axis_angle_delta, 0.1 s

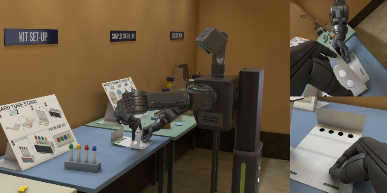R 449 -72 11, 1 59 -81, 100 -1 1, 0, tips 17 34 103, 15 42 103, 6 37 58, -8 34 51, -18 34 46. L 431 68 90, 0 -34 -94, -2 94 -34, 61, tips 13 11 103, 13 -89 104, 5 -37 62, -8 -34 55, -18 -33 50. Base. Camera -375 1854 605, 39 -91 -16, -92 -40 2

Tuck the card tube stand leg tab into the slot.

right position: -0.1 0.0 -0.8; rotation: -0.57 0.81 -0.15 0.5; thumb: -0.4 0.1 0.0; index: 0.0 0.2 0.1; middle: 0.0 0.0 0.0; ring: 0.0 0.0 0.0; little: 0.0 0.0 -0.1
left position: 0.1 -2.9 -2.3; rotation: -0.79 -0.51 0.34 0.3; thumb: 0.0 -0.1 0.0; index: 0.0 0.0 0.0; middle: 0.0 0.0 0.0; ring: 0.0 0.0 0.0; little: 0.0 0.0 -0.1
base: 0.0 0.0 0.0
